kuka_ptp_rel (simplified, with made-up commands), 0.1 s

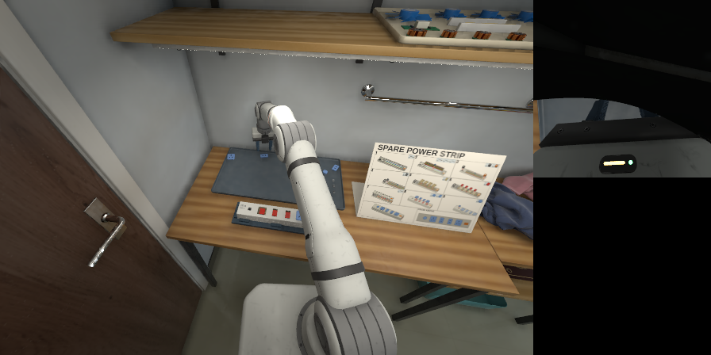R joints -15 66 47 -1 59 6, 800 195 64, 13 2 -99, 16 -99 0, 50. Torso joints 456. Base. Camera 4 153 726, 67 2 -74, 4 -100 0

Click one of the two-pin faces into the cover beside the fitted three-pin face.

; hold
